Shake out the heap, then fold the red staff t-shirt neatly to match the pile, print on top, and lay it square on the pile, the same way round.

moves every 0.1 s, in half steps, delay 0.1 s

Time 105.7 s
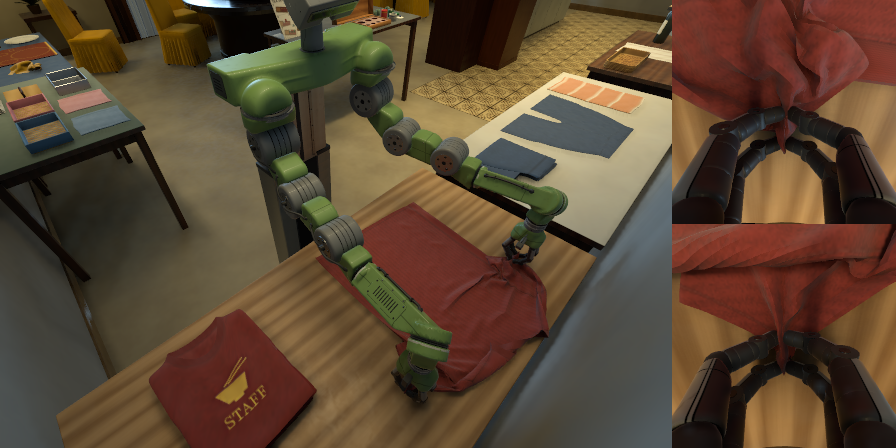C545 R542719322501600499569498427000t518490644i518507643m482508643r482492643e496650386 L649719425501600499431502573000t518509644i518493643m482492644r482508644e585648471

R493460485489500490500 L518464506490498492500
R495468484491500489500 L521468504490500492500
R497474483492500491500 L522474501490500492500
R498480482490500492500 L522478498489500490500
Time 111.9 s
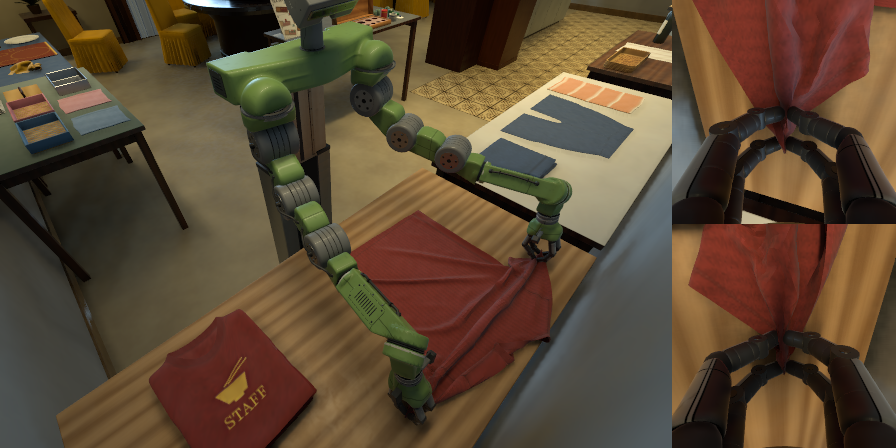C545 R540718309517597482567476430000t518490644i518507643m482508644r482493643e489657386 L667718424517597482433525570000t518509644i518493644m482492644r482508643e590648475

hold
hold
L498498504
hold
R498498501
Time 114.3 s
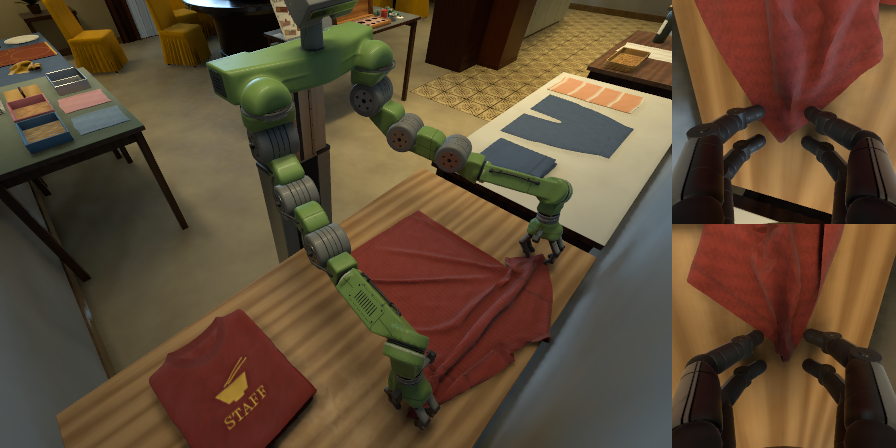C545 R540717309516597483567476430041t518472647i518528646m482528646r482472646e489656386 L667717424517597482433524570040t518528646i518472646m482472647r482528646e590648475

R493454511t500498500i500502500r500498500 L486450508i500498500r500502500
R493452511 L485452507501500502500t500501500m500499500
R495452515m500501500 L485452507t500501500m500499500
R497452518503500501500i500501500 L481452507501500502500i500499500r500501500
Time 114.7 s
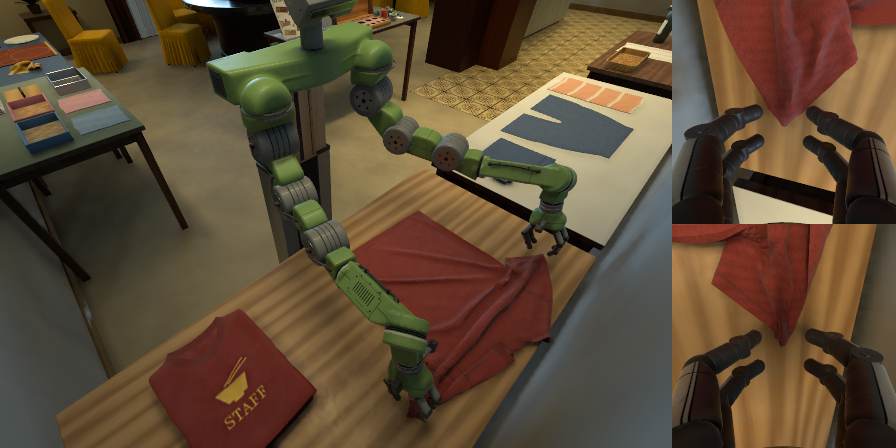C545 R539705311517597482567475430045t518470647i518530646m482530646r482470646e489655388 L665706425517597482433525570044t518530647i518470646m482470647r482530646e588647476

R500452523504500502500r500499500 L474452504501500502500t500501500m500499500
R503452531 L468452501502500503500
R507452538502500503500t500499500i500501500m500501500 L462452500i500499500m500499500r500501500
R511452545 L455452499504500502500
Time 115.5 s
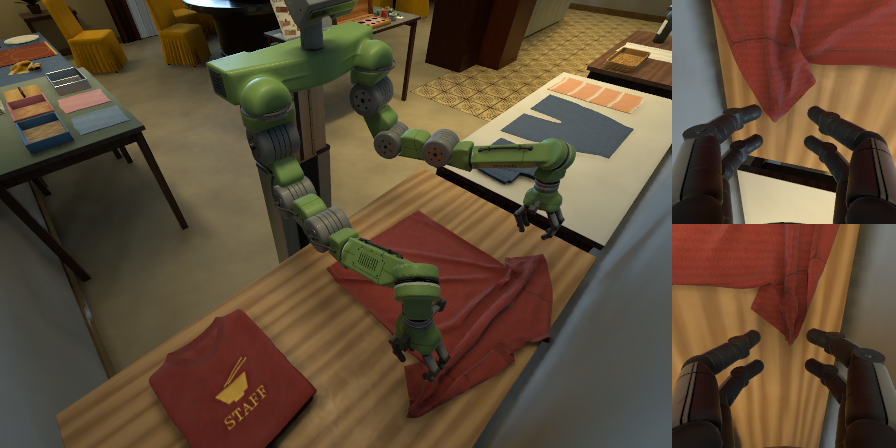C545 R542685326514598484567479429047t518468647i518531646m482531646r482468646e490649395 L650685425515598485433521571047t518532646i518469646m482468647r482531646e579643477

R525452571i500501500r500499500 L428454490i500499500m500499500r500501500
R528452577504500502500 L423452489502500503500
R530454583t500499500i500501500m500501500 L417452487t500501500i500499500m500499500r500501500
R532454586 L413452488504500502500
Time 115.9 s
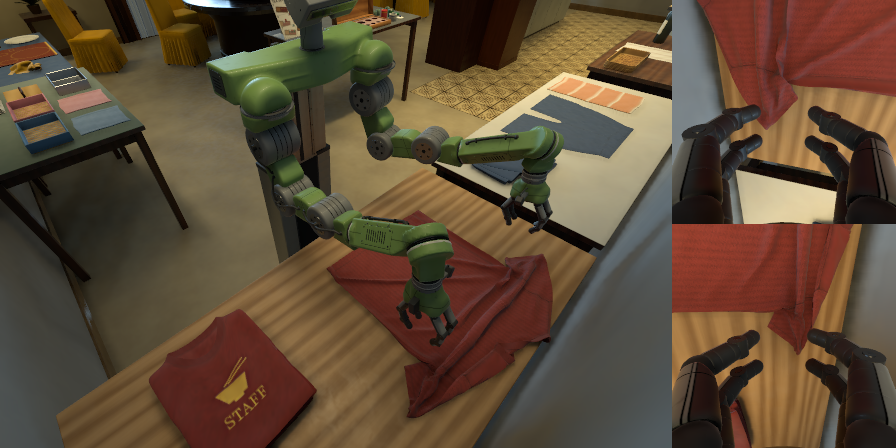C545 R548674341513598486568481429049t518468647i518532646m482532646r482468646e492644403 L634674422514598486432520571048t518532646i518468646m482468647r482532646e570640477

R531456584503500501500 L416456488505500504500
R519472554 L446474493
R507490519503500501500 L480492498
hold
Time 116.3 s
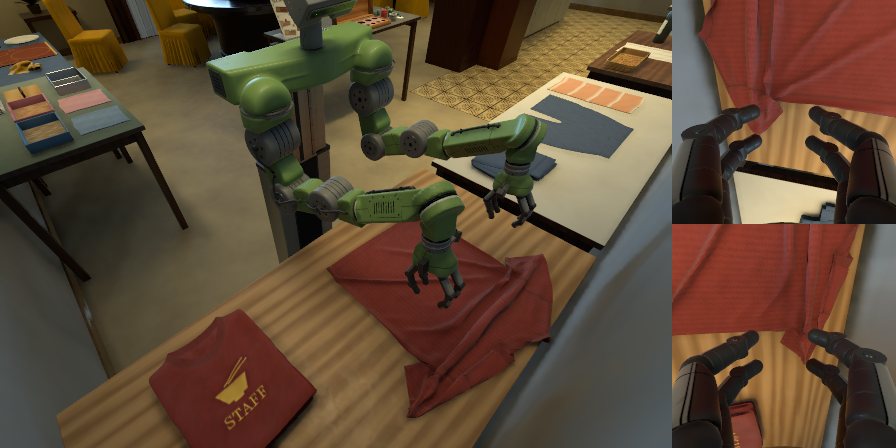C545 R553666357512598487568482429050t518467647i518533646m482533646r482468646e493639411 L619666420513598487432518571050t518533646i518467646m482467647r482533646e561636478

hold
hold
hold
B497500500
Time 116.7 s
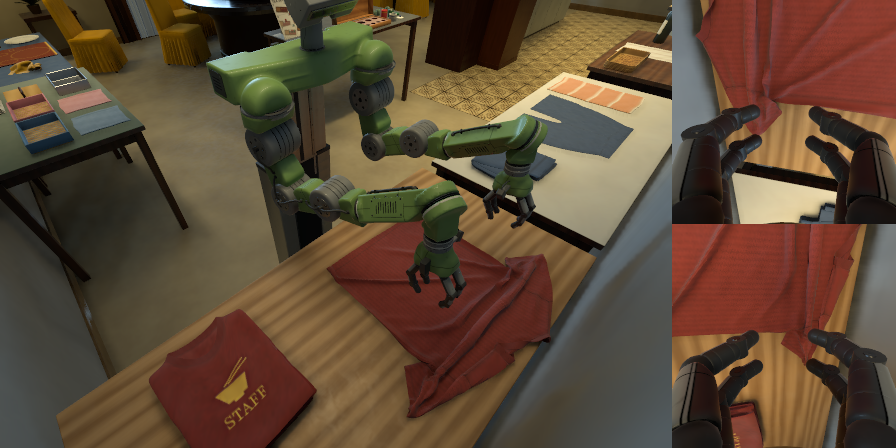C545 R554666357512599488568483429050t518467647i518533646m482533646r482468646e494638411 L619666419512599488432517571050t518533646i518467646m482467647r482533646e561635478

B490501500
L497498502 B478502500
B467503501
B457504501
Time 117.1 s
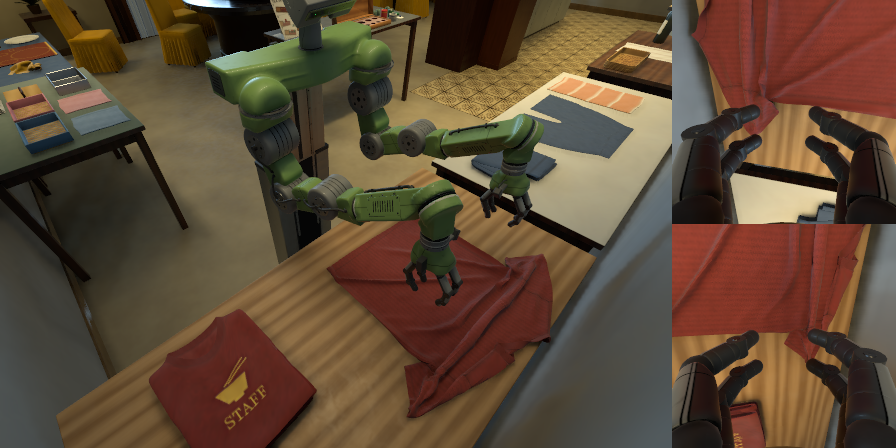C545 R552667360512599488568483428050t518467647i518533646m482533646r482468646e491638415 L617667422511599488432516571050t518533646i518467646m482467647r482533646e558635481

B449505501
B442505501
B438505501
B436506501
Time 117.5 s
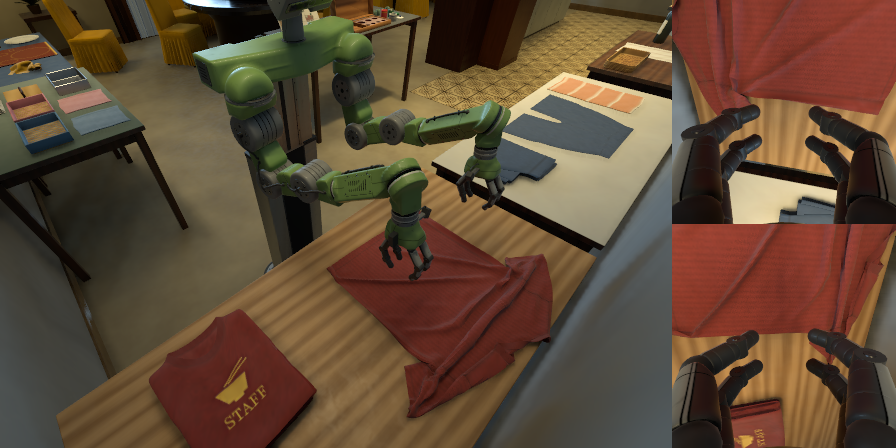C545 R538666379512598488568483429050t518467647i518533646m482533646r482468646e477638432 L602666441512599488432517571050t518533646i518467646m482467647r482533646e545635499

B435506501
B437506501
B441505501
B447505501
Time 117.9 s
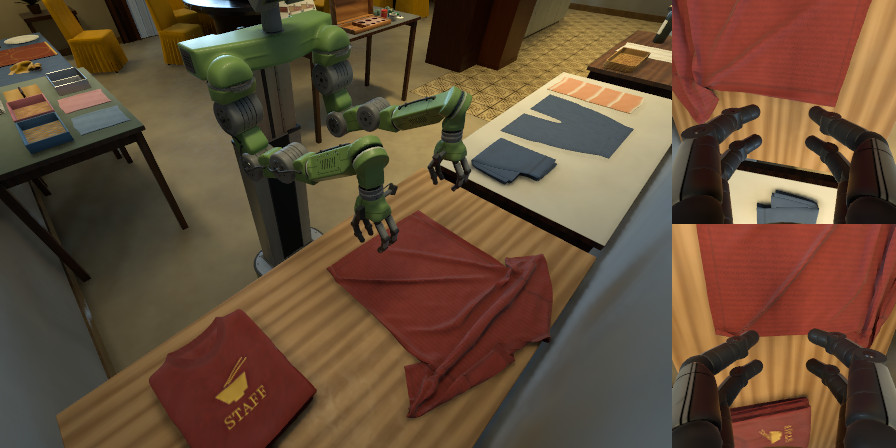C545 R520666401512598488568483429050t518467647i518533646m482533646r482468646e460638454 L585666464512599488431517571050t518533646i518467646m482467647r482533646e527635521

B454504500
B462504500
B473503500
B484502501
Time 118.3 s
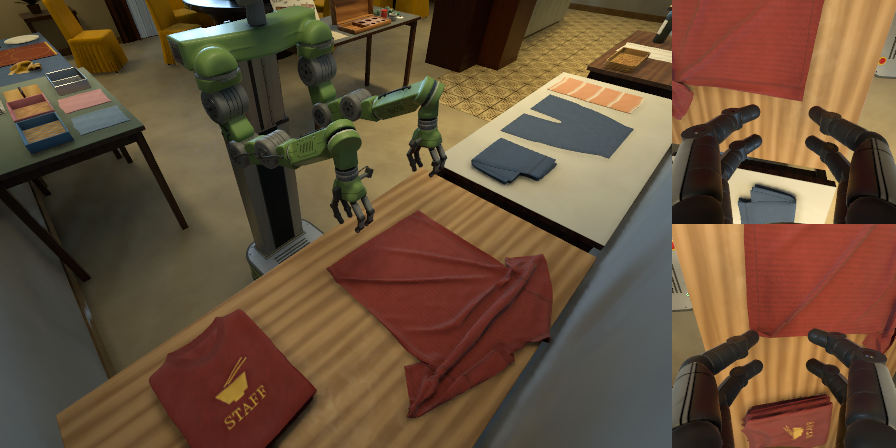C545 R507666418512598487568482429050t518467647i518533646m482533646r482468646e447638470 L572666481512599488431517571050t518533646i518467646m482467647r482533646e515635538

hold
hold
hold
hold
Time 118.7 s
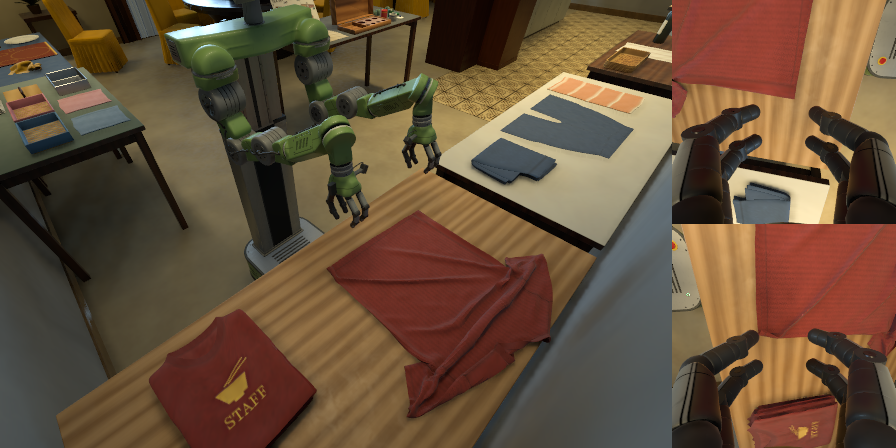C545 R505666421512598488568483429050t518467647i518533646m482533646r482468646e445638474 L570666484512599488431517571050t518533646i518467646m482467647r482533646e512635541

hold
hold
hold
hold
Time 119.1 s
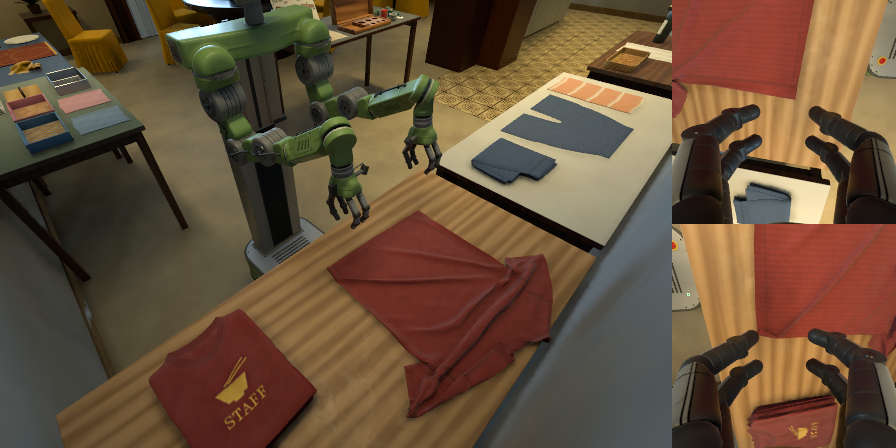C545 R505666421512598488568483429050t518467647i518533646m482533646r482468646e445638474 L570666484512599488431517571050t518533646i518467646m482467647r482533646e512635541

hold
hold
R493510500501486502500 L499510503502514499500
R486520499499472503500e492508498 L499520503503530501500
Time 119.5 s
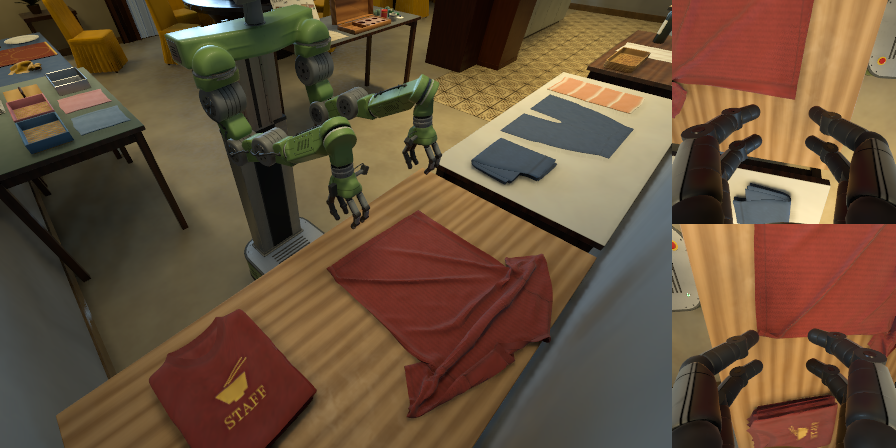C545 R506666421512599488568483429050t518467647i518533646m482533646r482468646e445638474 L570666484512599488431517571050t518533646i518467646m482467647r482533646e512635541

R483524496499466503500 L501524502504534500500
R483526496500466504500 L501524502504534500500
R483528496500466504500 L501526502504534500500
R485526495500466504500t500501500i500499500m500499500r500501500 L503524501504534500500t500499500i500501500m500501500r500499500
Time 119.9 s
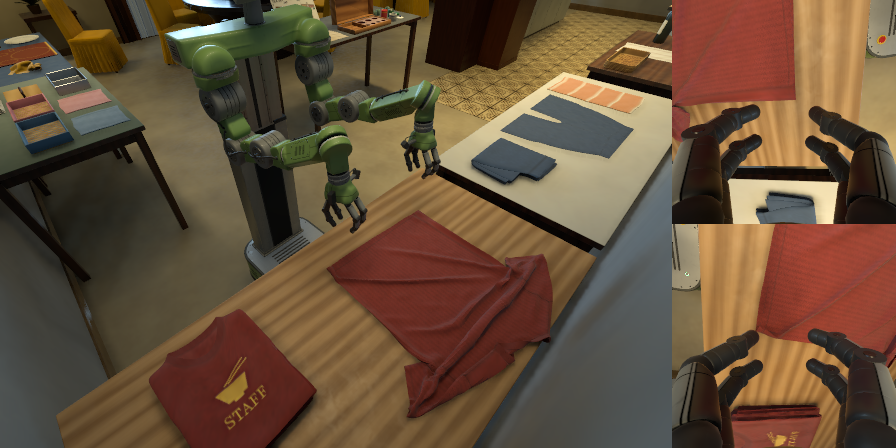C545 R503671420512599491584485447050t518467647i518533646m482533646r482468646e443641474 L570671484509599488450514585050t518533646i518467646m482467647r482533646e513639541

R486526497500466504500r500500501 L504526502503534501500
R486522497499466503500 L502526503502534499500
R483524496500466504500 L501526502504534500500
R483524496500466504500 L501524502504534500500
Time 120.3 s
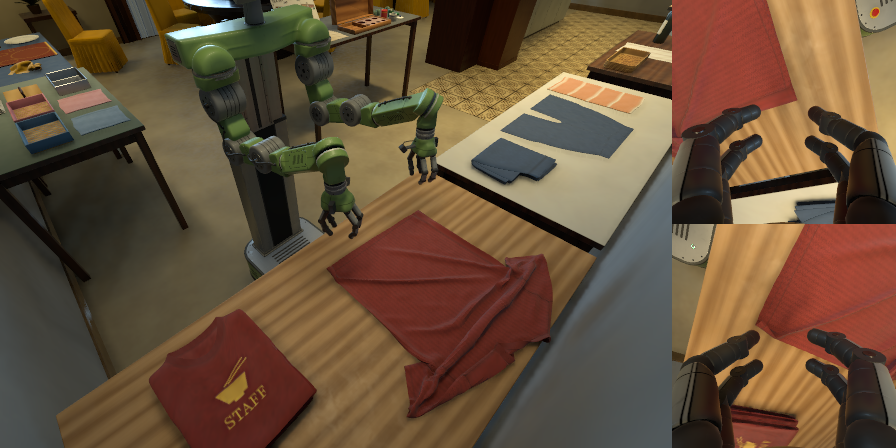C545 R500677419511599494595488471049t518468647i518532646m482532646r482467647e442645473 L571677484506599489474512596048t518532646i518468646m482468647r482532646e515642540

R485526495500466504500r500501499 L501524502504534500500
R486526497500468504500 L501524502504534500500
R486526497500468504500e496508498 L503524501504534500500
R483524496498466504500e493502500 L504524502502534499500
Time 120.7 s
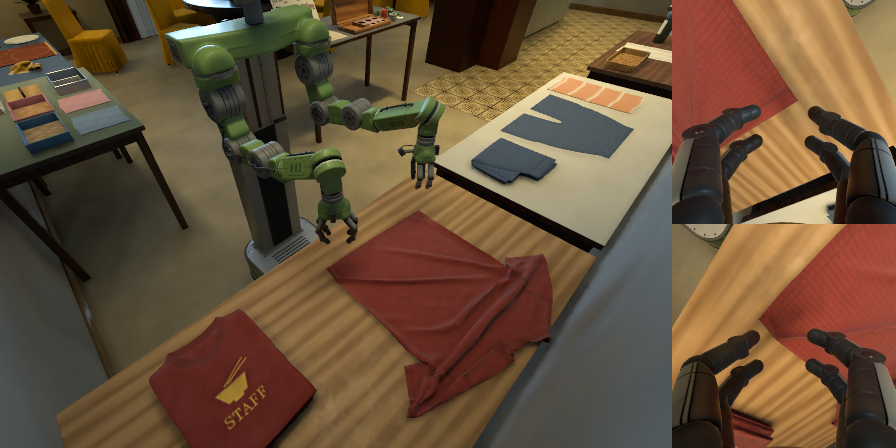C545 R497683418509600497600491496049t518468647i518532646m482532646r482468646e441649471 L572683484503600492500508600048t518532646i518468646m482468647r482532646e516646539

R483524496498466504500e496510498 L502524503502534499500e505512497
R485524498500466504500 L501526502504534500500
R486524497500466504500 L501524502504534500500
R486526497500466504500t500501500i500499500r500501500 L501524502504534500500i500501500m500501500r500499500
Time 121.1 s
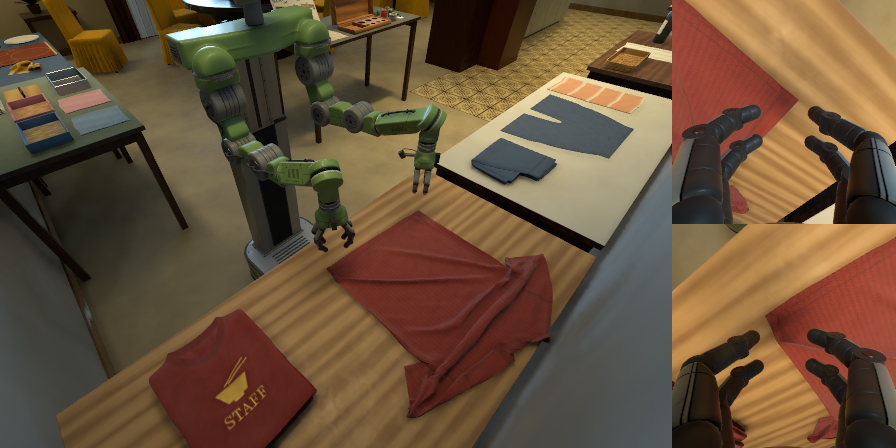C545 R494689417506600498597494522049t518468647i518532646m482532646r482468646e440651471 L573689484501600494526506596048t518532646i518468646m482468647r482532646e517648538

R486526497500468504500r500500501 L503524501503534498500t500499500
R485524495500468504500 L503524501503534498500
R483524496500466504500 L501524502504534500500
R485526498499466503500r500501500 L501524502504534500500m500501500r500499500
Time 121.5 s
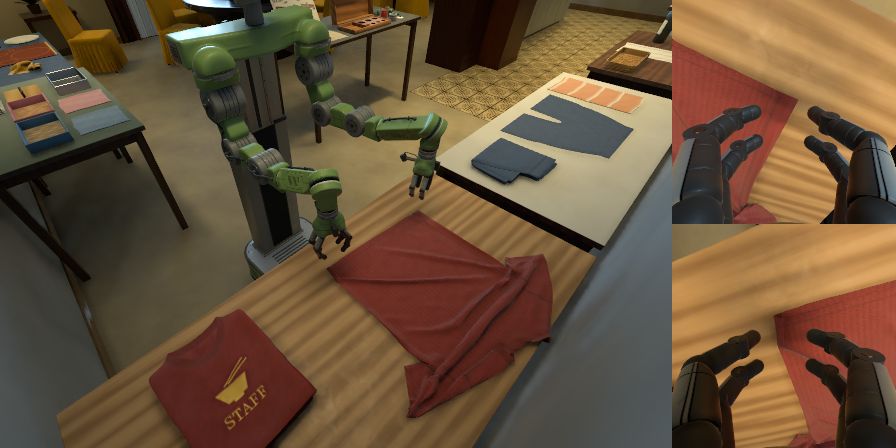C545 R491695415503600500589497546047t518469647i518531646m482532646r482468647e439655470 L574695484500600497551503586047t518531646i518469646m482469647r482531646e518652537

R486526497499466503500m500499500 L501524502504532500500
R487524498500470504500 L501522502503530501500
R493512500499482503500 L498514501500520500500
R496502500 L499504503
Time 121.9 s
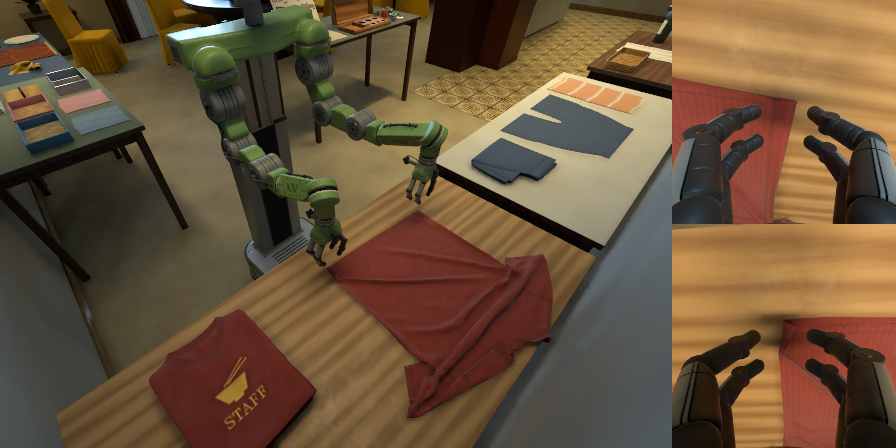C545 R488701414500600501574499567047t518469647i518531646m482531646r482469647e439659470 L574701484499600500570500571047t518531647i518469646m482469647r482531646e519655536

hold
R497498502500500500500 Le506514491
Le506514491
hold
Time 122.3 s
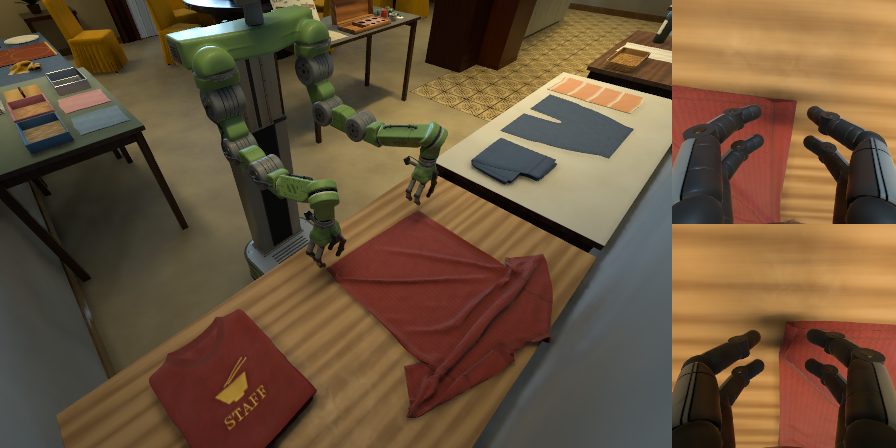C545 R488701414500600500573500569047t518469647i518531646m482531646r482469647e438659470 L574701484500600500573500569047t518531647i518469646m482470647r482531646e519656536

L498498501
R501500502t500501500r500501499 L498500501
R504512500 L500512500
R506526499r500501500 L503526498502500499500m500501500r500499500
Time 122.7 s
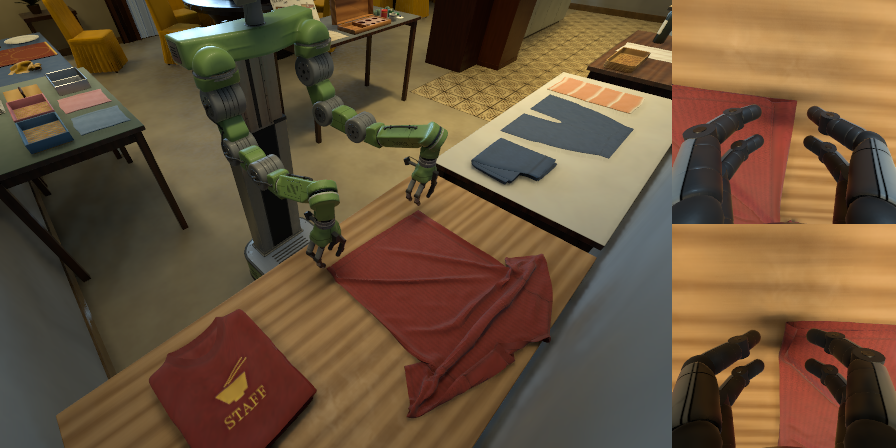C545 R488701414500600500572500569047t518469647i518531646m482531646r482469647e439659470 L574701484500600500572500569047t518531647i518469646m482470647r482531646e519657536

R509534499i500499500m500499500 L504532495m500500499r500500501
R511534498t500501500 L504534495m500499500r500500501
R511532498t500504499i500495499m500495499r500505499 L505532497m500499500r500501500
R509532499t500501500i500499500m500499500r500501500 L505530497m500500501r500499499
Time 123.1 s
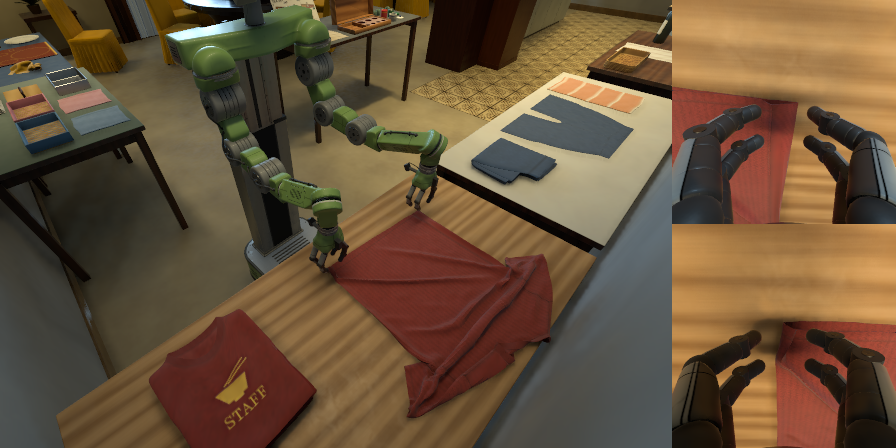C545 R490708413500600501573500569046t518470647i518531646m482531646r482470647e440663469 L575708483500600501572500569047t518531647i518469646m482470646r482531647e520659535

R508532498 L505532497t500499500i500501500m500501500
R510532496497500499500i500501501m500501501 L505532497
R511532498 L505532497
R509528499 L503530498
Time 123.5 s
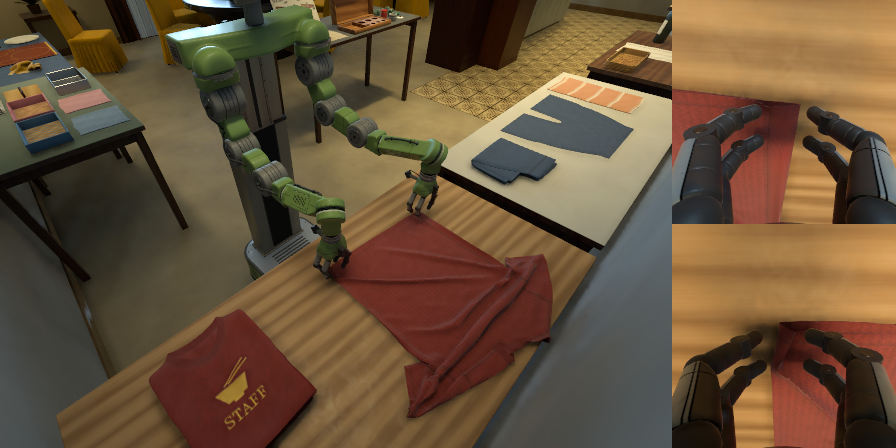C545 R492716412500600500572500569043t518471647i518529646m482529646r482472647e441666469 L577716482500600501573500569046t518531647i518469646m482470647r482530646e521662534

R503518501 L502516499
L498504501
Lm500499500
hold
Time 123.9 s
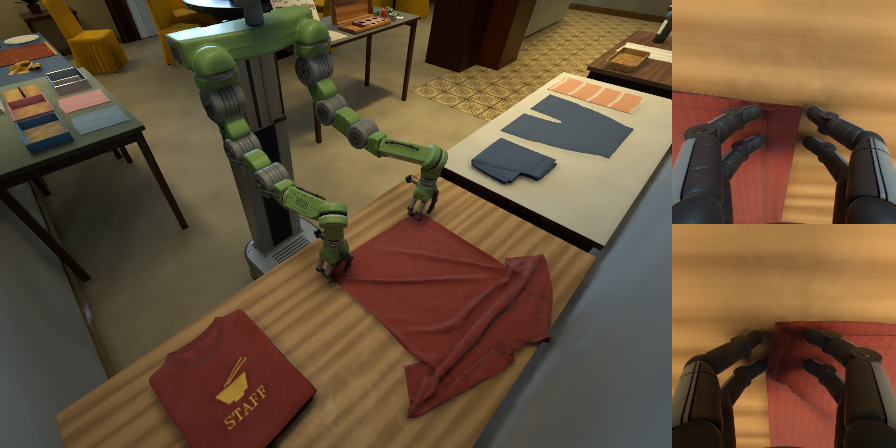C545 R494720412500600500572500569042t518471647i518529647m482529647r482472647e442667469 L578720481500600500573500569045t518530647i518470646m482470646r482530646e522663534

hold
Rt500502500i500497500m500497500r500503500 Lm500501500
Rt500509498i500488497m500488497r500512497 Lt500493498i500510498m500510498r500490498
Rt500502499i500497499m500497499r500503499 Lt500498500i500502500m500502500r500498500
Rt500509498i500488497m500488497r500512497 Lt500495499i500507499m500507499r500493499
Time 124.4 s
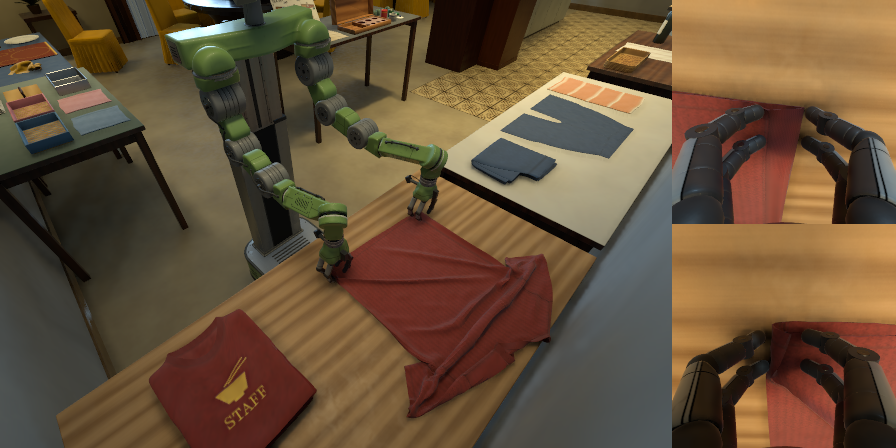C545 R494720412500600500572500569036t518474646i518526646m482526646r482475646e441667469 L578720481500600500572500569042t518529646i518471646m482472646r482528646e522663534

Rt500497501i500505502m500505502r500495502 Lt500501501i500498501m500497501r500503501
hold
Rt500499501i500501501m500501501r500499501 Li500499501m500499501r500501501
Rt500506499i500493499m500492499r500509498 Lt500492498i500512497m500512497r500487497
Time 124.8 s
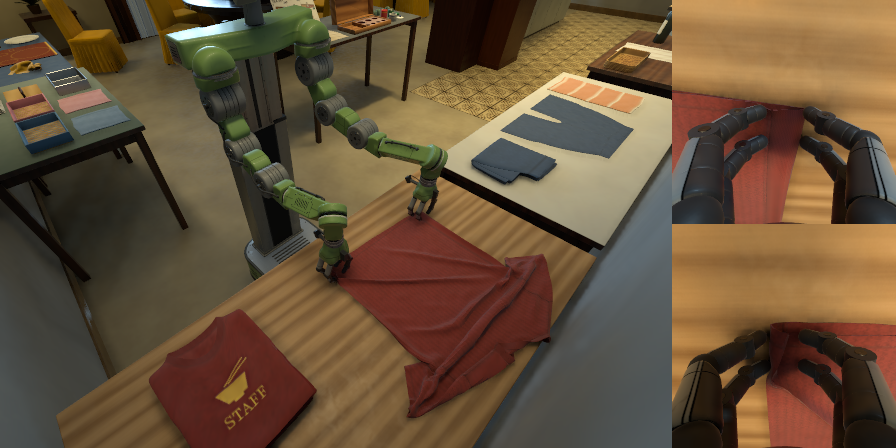C545 R494720412500600499573500569033t518475646i518524646m482524646r482476647e441667469 L578720481500600500572500569037t518527646i518474646m482474646r482526646e521663534

Rt500511497i500486496m500485496r500516495 Lt500483494i500524492m500525491r500474491
Rt500499501i500502501m500502501r500497501 Lt500478492i500530488m500530487r500470487
Rt500499501i500501501m500501501r500499501 Lt500481492i500526488m500526488r500474488
R498498501t500503500i500496500m500495500r500504500 Lt500492499i500511497m500514496r500486496
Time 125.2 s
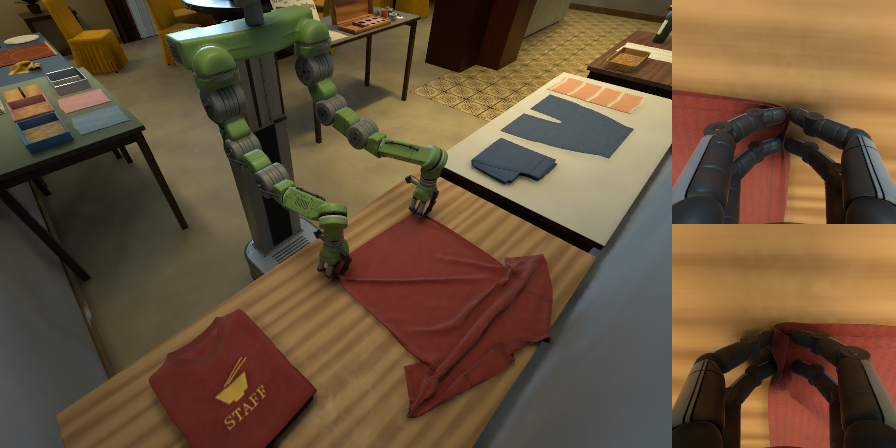C545 R494720412500600500573500569021t518480646i518517645m482517645r482483645e441667469 L578720481500600500572500569001t518511641i518494640m482492640r482508641e521663534

Rt500512496i500485495m500484494r500517494 Lt500495499i500508498m500511497r500489497
Rt500518492i500475489m500475488r500526488 Lt500496500i500505500m500508498r500492498
Rt500517493i500477489m500476488r500524488 Lt500496500i500504499m500508498r500492498
Rt500511496i500485494m500481492r500518492 Lt500497500i500504499m500507498r500493498
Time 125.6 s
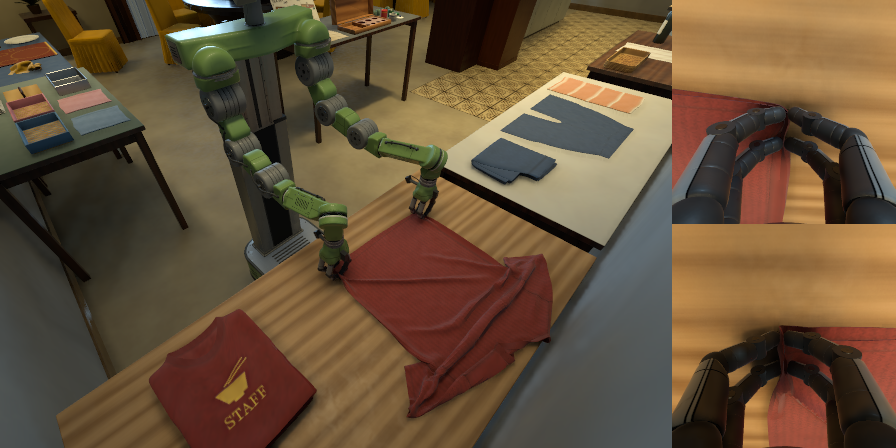C545 R494720412500600500572500569000t518490643i518506641m482509643r482493642e441667469 L578720481500600500572500569001t518511643i518494642m482491643r482508643e521663534

Rt500513495i500482492m500478490r500521490 Lt500494498i500507497m500510496r500490496
Rt500518491i500475486m500472484r500527484 Lt500488495i500515493m500518491r500482491
Rt500522488i500471481m500467479r500532479 Lt500485493i500519490m500522488r500478488
Rt500525486i500468478m500464476r500535476 Lt500477486i500531479m500534477r500466477
Rt500525485i500467477m500463475r500536475 Lt500476485i500533477m500536475r500464475
Ri500466476m500463474r500537474 Lt500475485i500534477m500537475
Rt500525484 Li500534476r500463474
Rm500462474 Lt500475485
Li500535476m500537474
hold
Lt500475484
Lr500462473
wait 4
L501500502
hold
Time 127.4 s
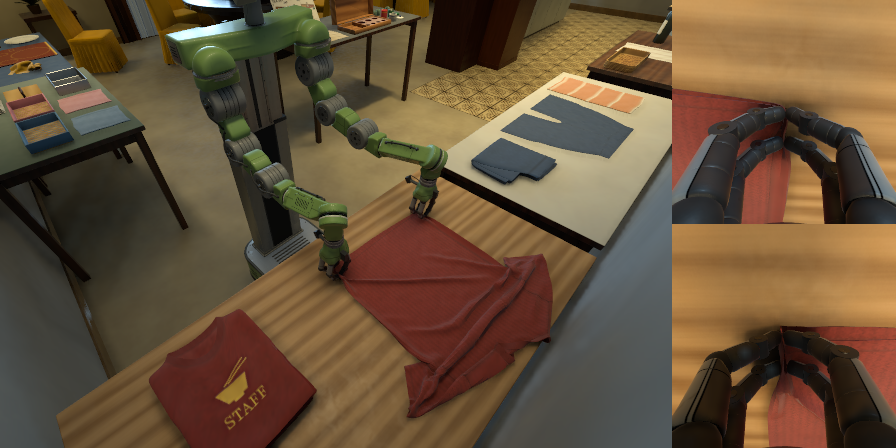C545 R494720412500600500572500569000t518491644i518506643m482509644r482493644e441667469 L578720481500600500572500569000t518508644i518493643m482492644r482508644e521663534

hold
hold
R494482501 L495484508e497504502
R490466504e498494497 L491468512e494502506
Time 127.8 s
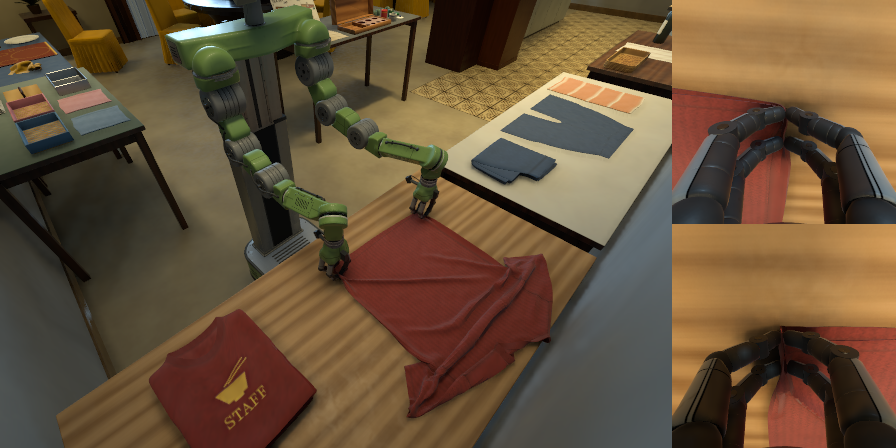C545 R494720412500600500572500569000t518491644i518506643m482509644r482493644e441667469 L578720481500600501572500569000t518508644i518493643m482492644r482508644e522663534

R487464506e499494498 L489462516e495500508
R485468507e499494498 L489464516
R485472507502500499500 L487472517500500500500
R485476509 L486478520
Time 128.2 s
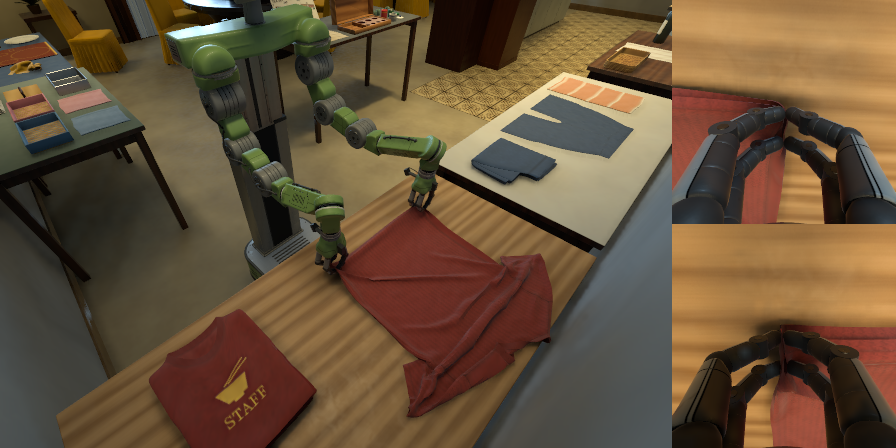C545 R491712413500600499572500569000t518491644i518506643m482509644r482493644e440666469 L576712484500600500572500569000t518508644i518493643m482492644r482508644e520663536

R483480510 L483480522500500500500
R483480510 L481480523
R482482513 L481482526
R482484513 L478484530
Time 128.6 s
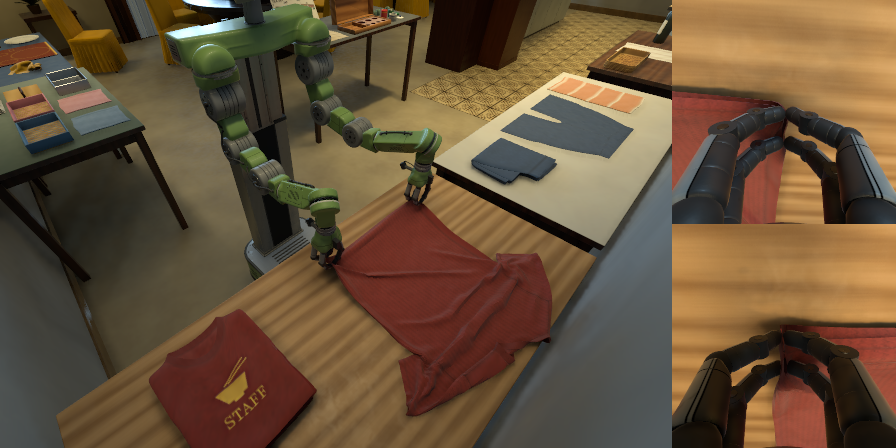C545 R488708415501600500572499569000t518491644i518506643m482509644r482493644e438665471 L572708489501600500572500569000t518508644i518493643m482492644r482508644e517664539

R480488513 L475488532
R481492514 L477492531
R486496508 L485496521m500537473
hold
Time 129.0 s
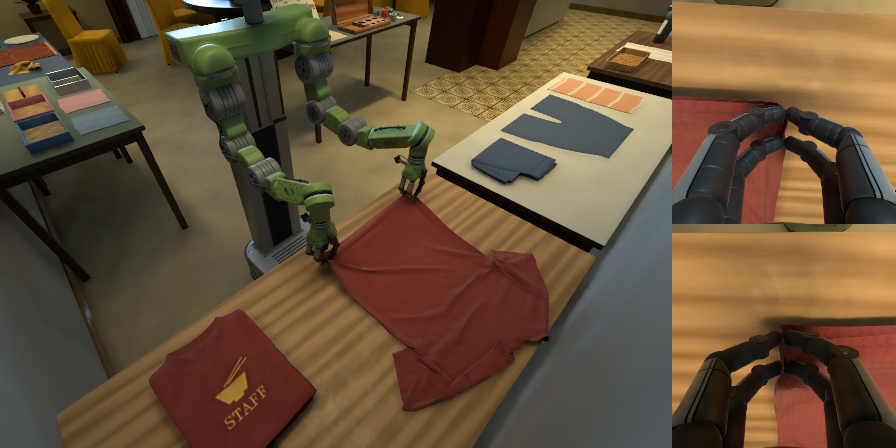C545 R484706418501600500572499569000t518491644i518506643m482509644r482493644e435665473 L567706495501600499572500569000t518508644i518493643m482492644r482508644e512665544

hold
R500498500
R498498501
hold
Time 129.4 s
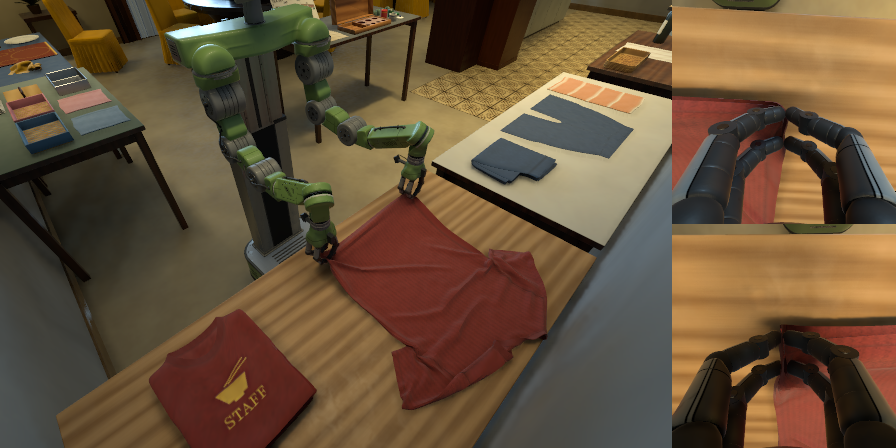C545 R484706418501600500572499569000t518491644i518506643m482509644r482493644e435665473 L567706495500600500572500569000t518508644i518493643m482492644r482508644e512665545

hold
hold
hold
hold
R487500510 L488500515
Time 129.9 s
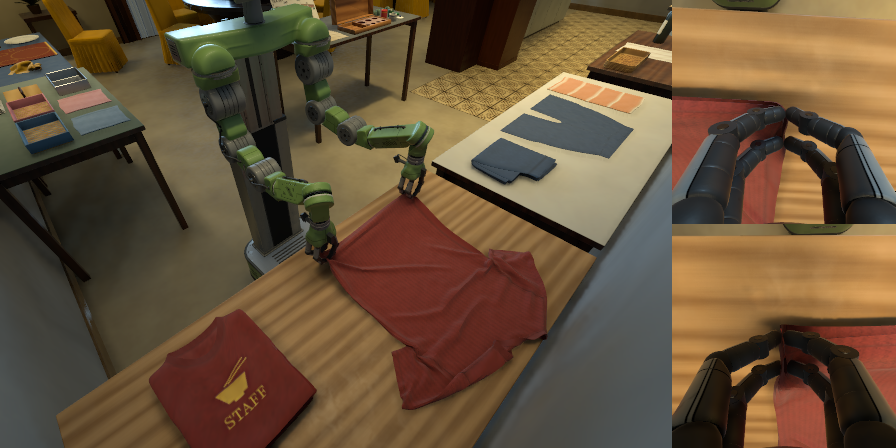C545 R484706418500600500572499569000t518491644i518506643m482509644r482493644e435665474 L567706495500600500572500569000t518508644i518493643m482492644r482508644e512665545

R476500522 L475502527
R472502527 L470502532
R472504527499502503500 L474504530
R477508524 L479508527501502502500
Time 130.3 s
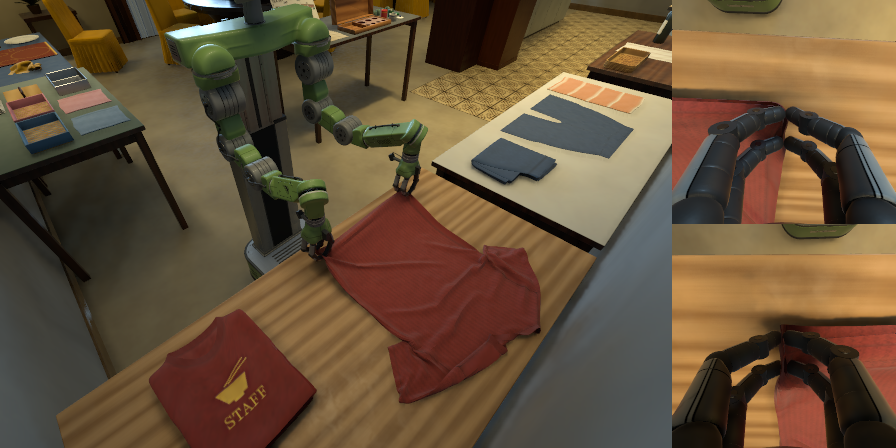C545 R480707422501600500572500569000t518491644i518506643m482509644r482493644e432667477 L562707500501600500572500569000t518508644i518493643m482492644r482508644e508667549

R481510519 L481512523
R483514518 L484514519
R484516517 L484516519
R483522515 L485522518
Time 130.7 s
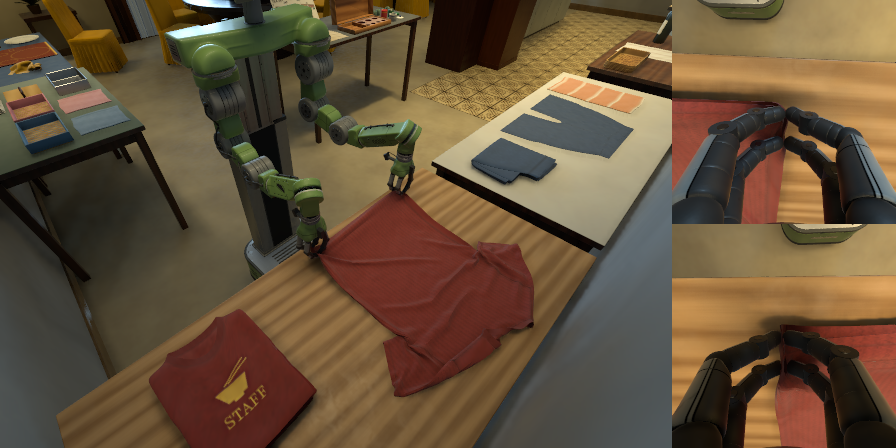C545 R476709426500600500573500569000t518491644i518506643m482509644r482493644e428669482 L558710504500600500573500569000t518508644i518493643m482492644r482508644e503669553

R485528514 L487528517
R487536513 L490536513
R489536509 L493536511
R493522504 L495524508
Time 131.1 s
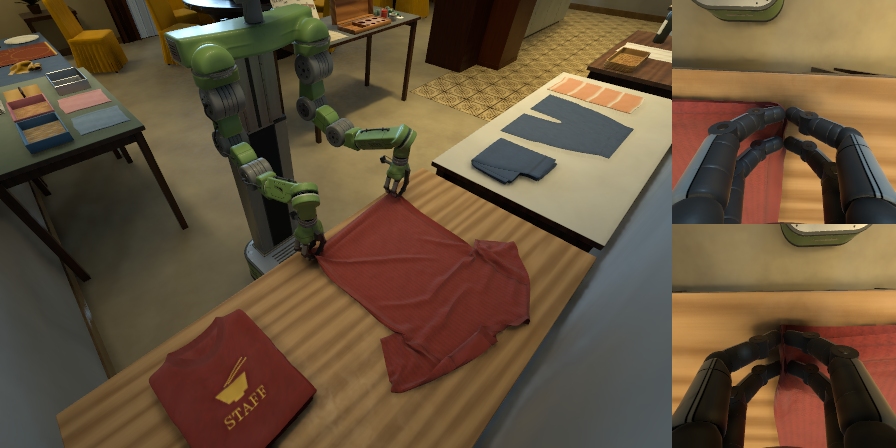C545 R473716429499600500573500569000t518491644i518506643m482509644r482493644e425673485 L556716507500600500573500569000t518508644i518493643m482492644r482508644e500674556

R497508502
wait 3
R497500499
Rt500523486i500468478m500464476r500535476
Rt500520489i500472483m500468481r500531481
R497500499t500519490i500474484m500470482r500529482
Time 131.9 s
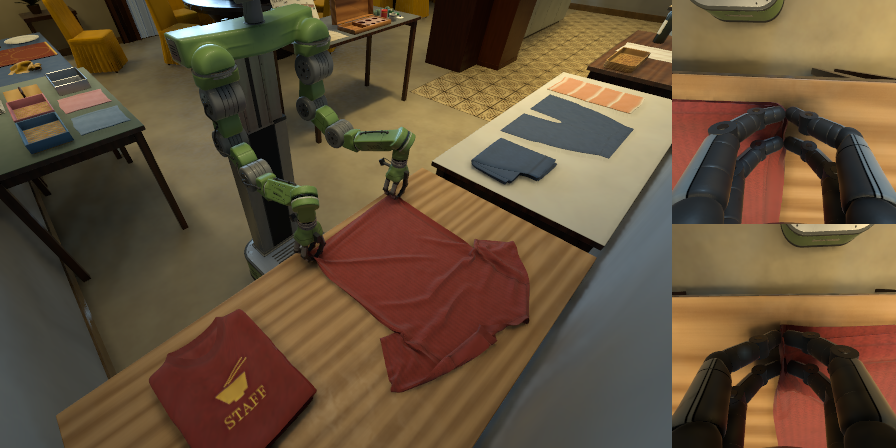C545 R473718429499600500573500569000t518491644i518506643m482509644r482493644e424675486 L555718508500600500573500569000t518508644i518493643m482492644r482508644e499675557

R494500499t500514494i500481490m500477489r500521489
Rt500502500i500497499m500493498r500505498
R495500496t500494502i500508503m500505502r500493502
R495500496t500493502i500510503m500507502r500491502
R493500497t500491502i500513503m500509501r500488502
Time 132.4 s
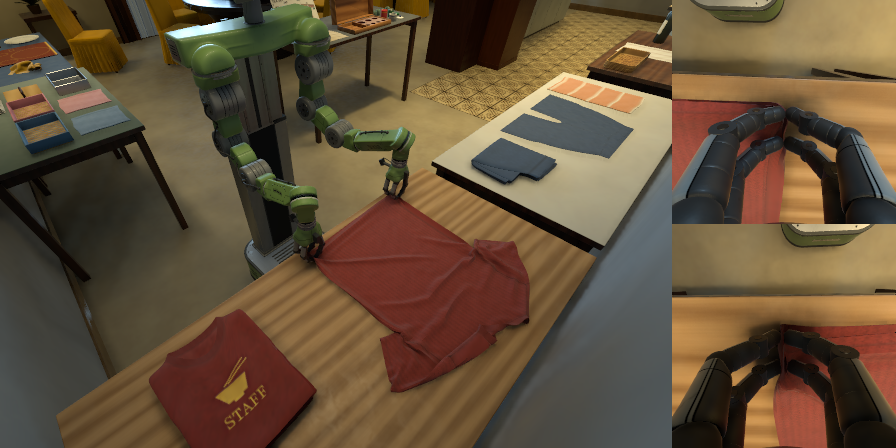C545 R472718429499600500573500569002t518490645i518508644m482511646r482491645e424675486 L555718508500600500573500569000t518508644i518493643m482492644r482508644e499675557

R494500499499498498500t500496501i500507502m500505501r500494501
R496500498t500496500i500505500m500504500r500495500
R493500497500500500500i500502500m500502500
R489498493t500496500i500503500m500503500r500497500
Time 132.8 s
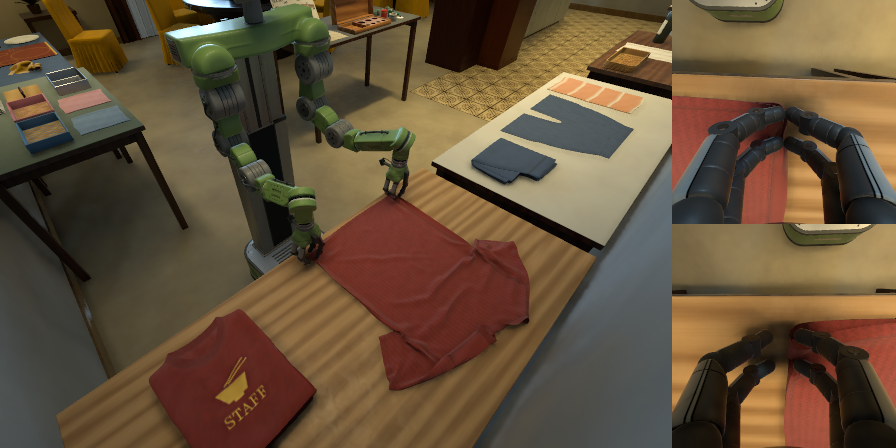C545 R471718428500600500572500569021t518482647i518519647m482518647r482482647e424675486 L556718508500600500573500569000t518508644i518493643m482492644r482508644e499675557

R487498490i500502500
R484500486t500497500i500503500m500504500r500496500
R483500487m500503500r500497500
R484498489t500497500i500504500m500504500r500496500
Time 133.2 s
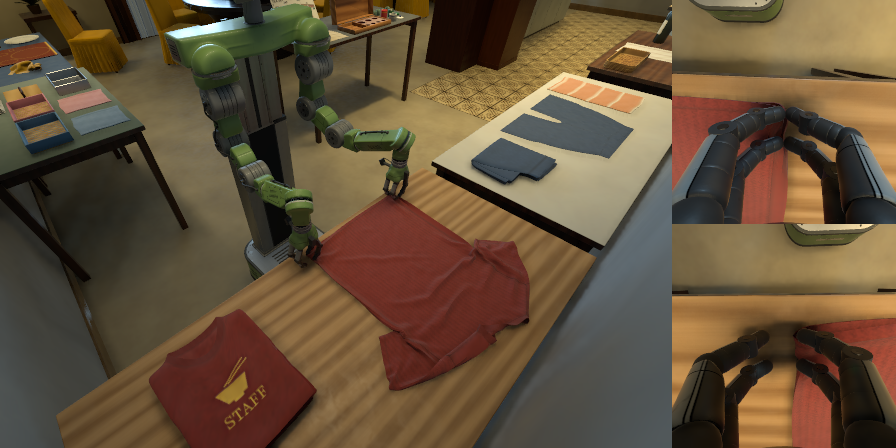C545 R469719425500600500572500569029t518478647i518522647m482522647r482479647e423675484 L556718508500600500573500569000t518508644i518493643m482492644r482508644e499675557

R489496490
R495484489t500496500i500504499m500504500r500496500
R500470488t500498500m500502500r500498500
R507454484t500496500i500505499m500504500r500496500
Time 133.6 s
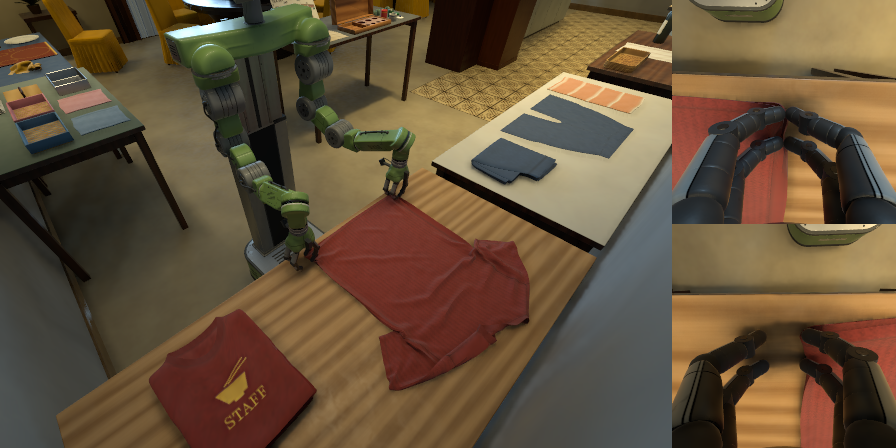C545 R467717423500600500572500569037t518474647i518527647m482526647r482474647e423674483 L555718508500600500573500569000t518508644i518493643m482492644r482508644e499675557

R511444484i500503500
R516442483499500498500t500497500m500504500r500496500
R518446484496500498500t500498500
R525448483495500496500
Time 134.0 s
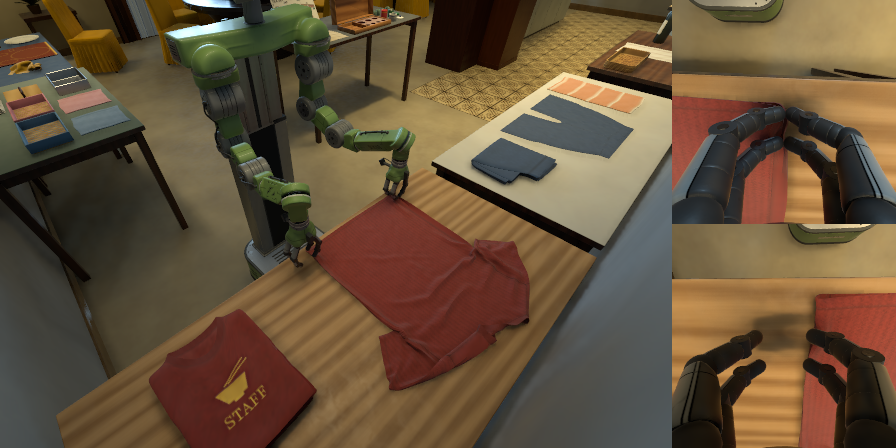C545 R469706419500600500572500569045t518471647i518531646m482529647r482471647e426667479 L556718508500600500573500569000t518508644i518493643m482492644r482508644e499675557

R530446484494500494500t500499500r500499500
R537446487493500493500t500499500
R544446487493500493500t500499500i500501500m500501500r500499500
R548446487494500494500
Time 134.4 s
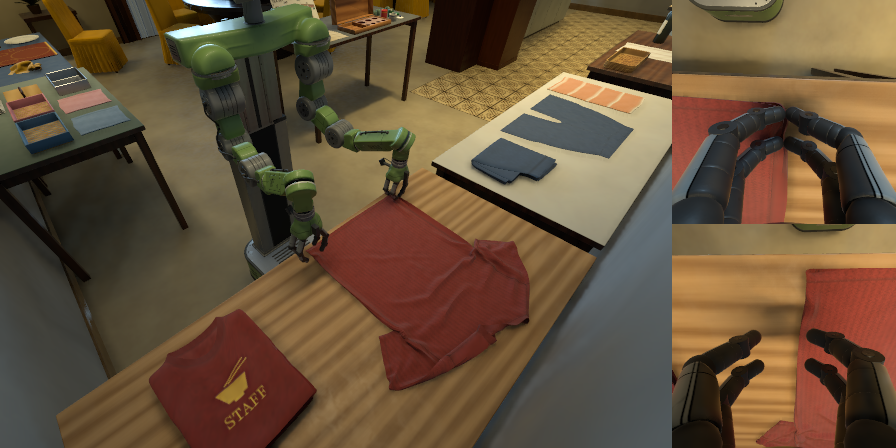C545 R476695415504600495572500569046t518469647i518531646m482531647r482469647e430660475 L556718508500600500573500569000t518508644i518493643m482492644r482508644e499675557

R554446488492500495500t500499500r500499500
R561444488492500495500
R565442488494500494500t500499500i500501500m500501500r500499500e536446482 Le502502499
R570442488493500493500
